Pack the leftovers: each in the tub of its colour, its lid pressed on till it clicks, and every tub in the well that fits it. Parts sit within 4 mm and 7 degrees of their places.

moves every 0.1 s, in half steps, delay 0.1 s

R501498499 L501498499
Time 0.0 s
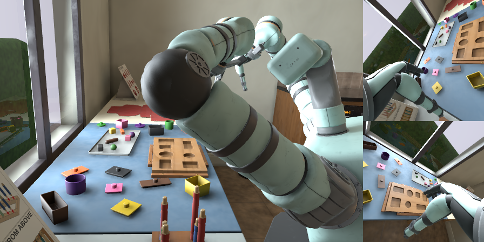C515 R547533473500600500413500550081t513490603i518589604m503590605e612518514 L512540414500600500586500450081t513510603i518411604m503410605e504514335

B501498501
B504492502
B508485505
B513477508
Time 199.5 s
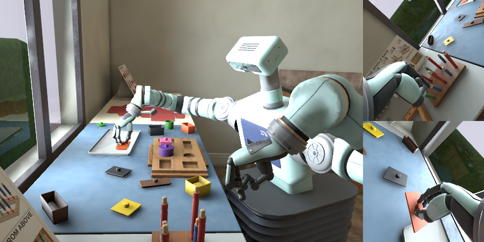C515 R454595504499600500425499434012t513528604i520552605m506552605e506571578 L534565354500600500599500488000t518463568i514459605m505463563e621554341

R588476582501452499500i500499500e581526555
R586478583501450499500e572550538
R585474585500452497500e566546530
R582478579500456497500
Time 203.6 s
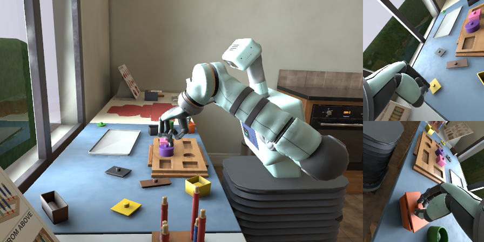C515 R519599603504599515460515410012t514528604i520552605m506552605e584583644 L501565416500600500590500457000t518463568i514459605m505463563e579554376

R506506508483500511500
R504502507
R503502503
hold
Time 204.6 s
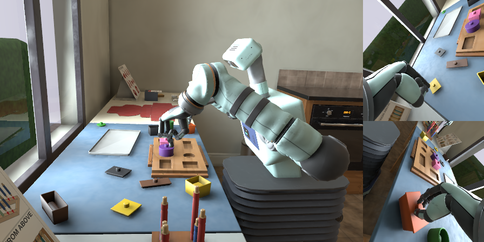C515 R519600603497600504460502409012t513527604i520551604m506552605e588592641 L501565415500600500590500457000t518463568i514459605m505463563e579554376

R501518504t501503500
R501520504t500503500
hold
hold
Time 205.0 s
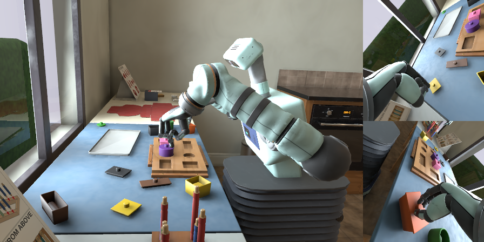C515 R519601603497600504459502409012t513527604i520551604m506551605e588593640 L501565415500600500590500457000t518463568i514459605m505463563e579554376

R500510506
R501500504
R501498504
hold
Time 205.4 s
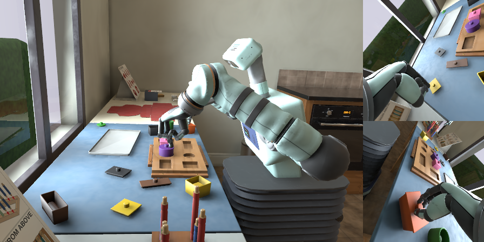C515 R519600603497600504459503409011t513528604i520551605m506552605e588592641 L500565415500600500590500457000t518463568i514459605m505463563e579554376

hold
Ri499499500
R503496500
R501480496
R497466486500502500500
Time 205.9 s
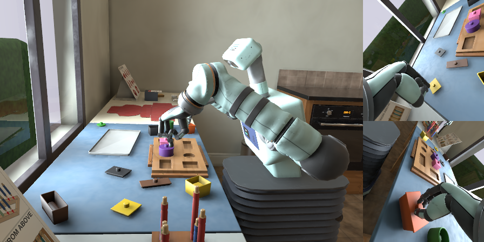C515 R519600603497600504460503409011t513528604i520552605m506552605e588592641 L501565415500600500590500457000t518463568i514459605m505463563e579554376

R493466462500504500500i500497500
R489472435500506500500
R483476409500510500500e439470507
R480476390499512501500
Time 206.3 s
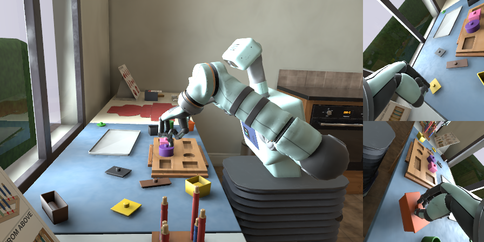C515 R517594595497600505457503410011t513528604i520551606m506552605e583585643 L501564416500600500590500457000t518463568i514459605m505463563e579554376

R479474380499512501500
R480472381499510501500
R486480412499508501500
R493488448497506503500
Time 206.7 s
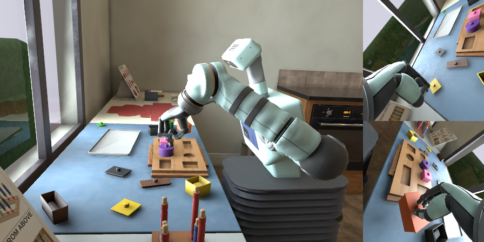C515 R512589570498600506449504414011t513528604i520551606m506552605e565567644 L500565416500600500590500457000t518463568i514459605m505463563e579554376

R496490462496504501500
R494490466497504500500e486422483
R494490469497506500500e475460486
R494490469e452514489
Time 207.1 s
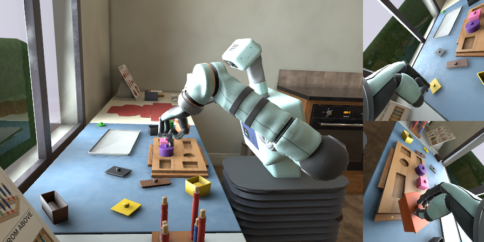C515 R511587560498600505446504416011t513528604i520551606m506552605e560549640 L501564416500600500590500457000t518463568i514459605m505463563e579554376

R493490462499502501500e425548484
R487484431499506501500e373570455
R482476394499510501500e336554412
R476470374500512500500e340514383
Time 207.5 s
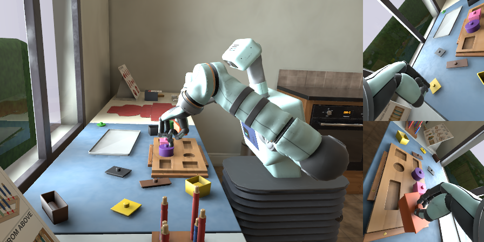C515 R508585549498600504443503418011t513528604i520551606m506552605e542557635 L501564416500600500590500457000t518463568i514459605m505463563e579554376

R477468370501514501500e367486370
R479470371500514503500
R479470374497512503500
R479472377496512501500
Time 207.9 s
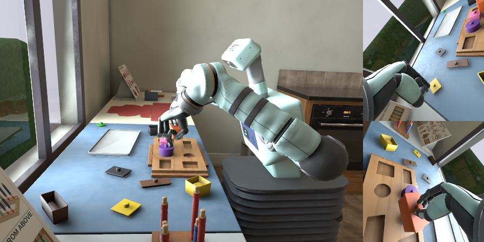C515 R502580521499600507435504424011t513528604i520551606m506552605e512555607 L500565415500600500590500457000t518463568i514459605m505463563e579554376

R479476380497514500500e459476371
R479492391497512500500e472494387
R482514408496510501500e483512407
R487538434496508501500e489534435
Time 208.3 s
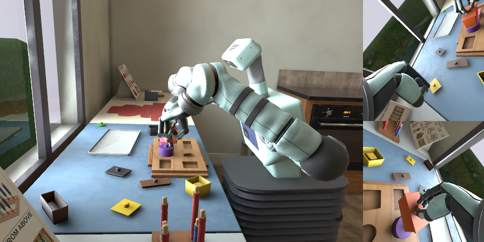C515 R498576494499600507428504430011t513528604i520551606m506552605e503549579 L501565415500600500590500457000t518463568i514459605m505463563e579554376

R493556459
R494558480
R497546494497502500500
R501524501
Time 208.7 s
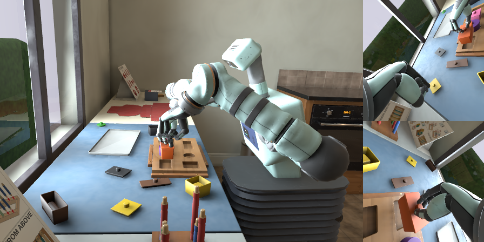C515 R495587483499600506426503433011t513528604i520551606m506552605e501556569 L501565415500600500590500457000t518463568i514459605m505463563e580554376

hold
hold
R500496503
hold
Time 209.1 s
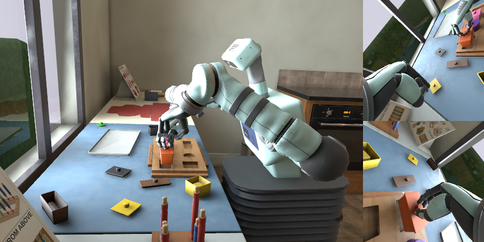C515 R495591483499600505425503434011t513528604i520551606m506552605e501559569 L501565415500600500590500457000t518463568i514459605m505463563e580554376

R499500504497504497500
R497504508493508493500
R496506507496506490500
R497508503501502493500
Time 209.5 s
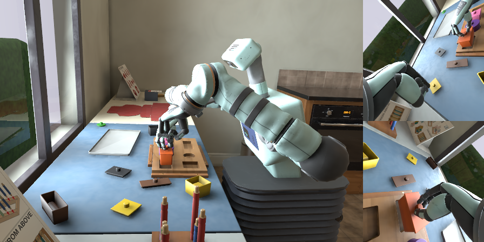C515 R495592483503600502423504436011t513528604i520551606m506552605e501560571 L501565415500600500590500457000t518463568i514459605m505463563e580554376

R500510500503502497500
R501508499501500499500
R497504497
R494502494499500501500
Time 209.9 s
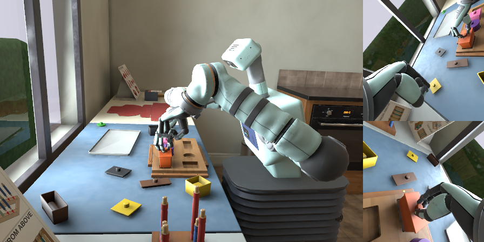C515 R494594483506600504423507437011t513528604i520551606m506552605e501561570 L501565415500600500590500457000t518463568i514459605m505463563e580554376

R501504499493500510500
R513508507487500518500
R513512510492500514500t501504499m500499500
R508516508t500504499
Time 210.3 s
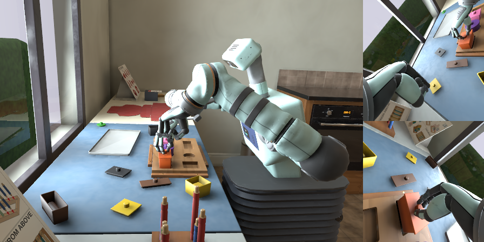C515 R495596483497600498423497436011t513527604i520550605m506551605e501564572 L501565415500600500590500457000t518463568i514459605m505463563e580554376

hold
Ri500498499
R503496503
R503496503499500501500
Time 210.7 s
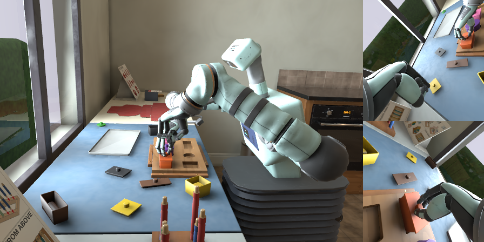C515 R495598483497600498423496437011t513528604i520551605m506551605e501566572 L500565415500600500590500457000t518463568i514459605m505463563e579554376

hold
R503498503
Rt500502500
Rt500501500i500499500
Rt500499500i500501500m500501500
Rt500498500
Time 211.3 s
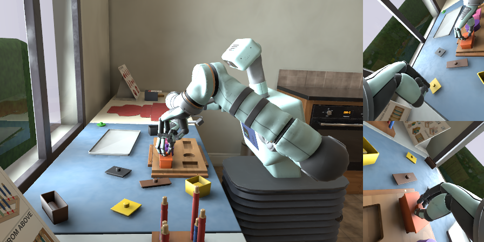C515 R495598483496600498423496437011t513528604i520552605m506552605e501566572 L501565415500600500590500457000t518463568i514459605m505463563e580554376

Rt500497500i500502500m500502500
Rt500497500i500503500m500503500
Rt500494500i500505500m500505500
Rt500493500
Rt500493500
Rt500494501
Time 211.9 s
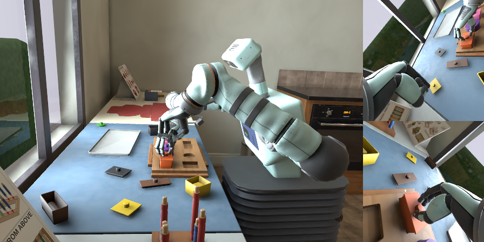C515 R495598483496600498423496437021t513523604i520557605m506557605e501566572 L501565415500600500590500457000t518463568i514459605m505463563e580554376

Rt500495501
hold
hold
R499478501t499493500i500505500m500504500
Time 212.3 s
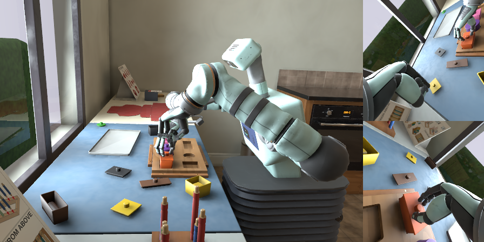C515 R495598483496600498423496437025t513519604i520557605m506558605e501566572 L501565415500600500590500457000t518463568i514459605m505463563e580554376

R493460499500502500500
R477464494501502499500t500498500
R458476489501504499500t500502500
R434496482500506497500
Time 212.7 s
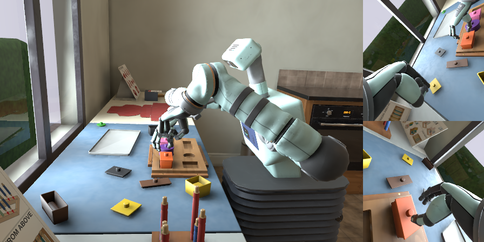C515 R491592482497600499422497437035t512514605i520562605m506561605e501562571 L501565415500600500590500457000t518463568i514459605m505463563e580554376

R417514476500506497500
R402524470501508499500t500501500
R395526469501510499500
R405522473500508500500
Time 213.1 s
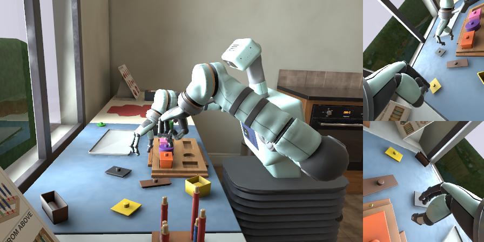C515 R471596476500600500419500442033t513516605i520562605m506561605e501565564 L500565415500600500590500457000t518463568i514459605m505463563e580554376

R419518479500508503500
R441514486
R462508490497504503500
R480502494
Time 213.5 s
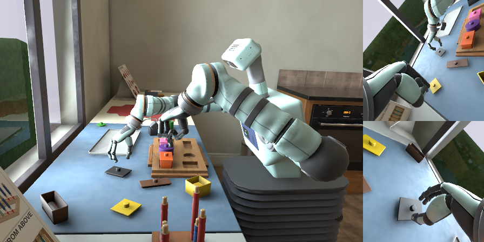C515 R455600471501600501416501446033t513517605i520562605m506561605e502567553 L500565415500600500590500457000t518463568i514459605m505463563e580554376

hold
hold
hold
hold
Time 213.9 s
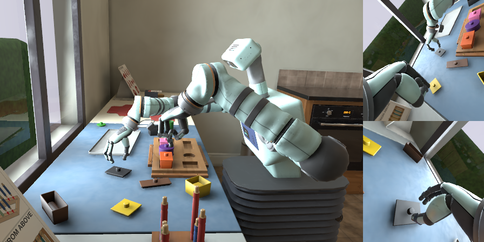C515 R453601471500600500415500447033t513517605i520562605m506561605e503567551 L501565415500600500590500457000t518463568i514459605m505463563e580554376

hold
R501496504
R503496506
hold
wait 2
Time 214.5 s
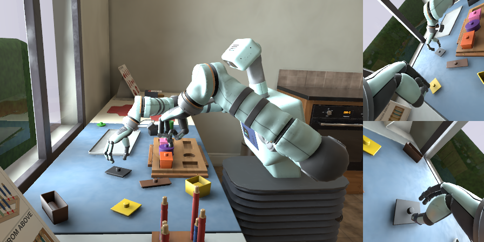C515 R453601471500600500415500447033t513517605i520562605m506561605e502567552 L501565415500600500590500457000t518463568i514459605m505463563e580554376

R501510501t500501500i500499500
R503522500t501508498i499496499m500497499
R504524501t500503500i500498500m500498500
R504522501t500505499i499497499m500498499
